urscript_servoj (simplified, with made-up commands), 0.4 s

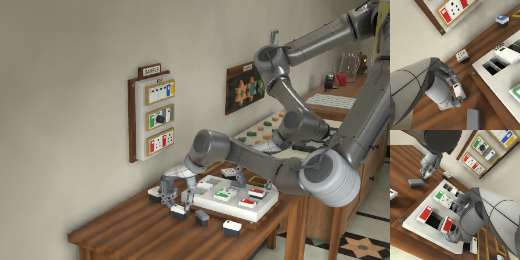R joints 68 8 -110 109 30 -101 145, 432 94 87, 4 -1 -100, 96 -27 4, 67, tips 12 9 134, 26 92 135, 7 92 136, -11 43 69. L joints 20 33 -40 95 20 -56 31, 631 218 43, 0 0 -100, -96 28 0, 39, tips 14 -21 134, 26 -77 135, 7 -76 135, -11 -43 71. Torso joints 871. Camera 269 1413 647, 25 -92 -29, -96 -26 2
right: servoj([1.1822, 0.1331, -1.9223, 1.9050, 0.5292, -1.7607, 2.5248])
right: rq_move(91)
right: set_thumb([0.012, 0.009, 0.134])
right: set_index([0.026, 0.092, 0.135])
right: set_middle([0.007, 0.092, 0.136])
right: set_ring([-0.011, 0.043, 0.069])
left: servoj([0.3534, 0.5825, -0.7041, 1.6642, 0.3474, -0.9782, 0.5482])
left: rq_move(159)
left: set_thumb([0.014, -0.021, 0.134])
left: set_index([0.026, -0.077, 0.135])
left: set_middle([0.007, -0.076, 0.135])
left: set_ring([-0.011, -0.043, 0.071])
set_torso([0.871])

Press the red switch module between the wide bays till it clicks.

right: servoj([1.2068, 0.1179, -1.9909, 1.8326, 0.4565, -1.7671, 2.5320])
right: rq_move(86)
right: set_index([0.026, 0.093, 0.135])
right: set_middle([0.007, 0.093, 0.136])
right: set_ring([-0.011, 0.043, 0.070])
left: servoj([0.3484, 0.5797, -0.7053, 1.6551, 0.3434, -0.9664, 0.5472])
left: rq_move(199)
left: set_thumb([0.014, -0.028, 0.134])
left: set_index([0.025, -0.076, 0.135])
left: set_middle([0.007, -0.073, 0.135])
left: set_ring([-0.011, -0.043, 0.066])
